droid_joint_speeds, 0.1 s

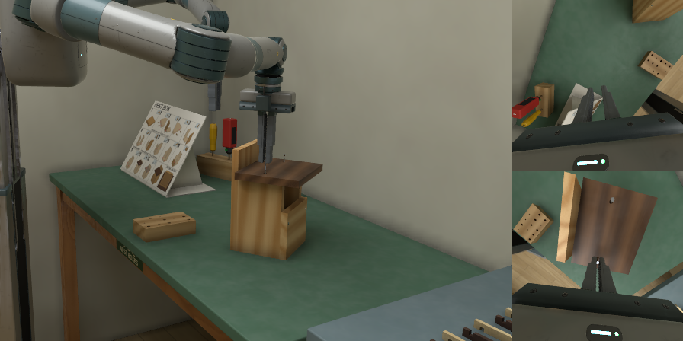R joints 74 42 -83 106 78 -89 0, 585 -216 258, 0 0 -100, 89 -46 0, 6. L joints 107 47 -118 124 90 -70 45, 498 239 318, 0 0 -100, -48 -88 0, 20. Torso joints 882. Base. Camera 325 -1676 599, 16 96 -25, 99 -15 3

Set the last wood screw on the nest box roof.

[-0.05, 0.00, -0.02, -0.01, -0.05, 0.04, 0.00, 1.00, 0.00, 0.00, 0.00, 0.00, 0.00, 0.00, 0.00, 0.84, 0.000, 0.000, 0.000, 0.00]
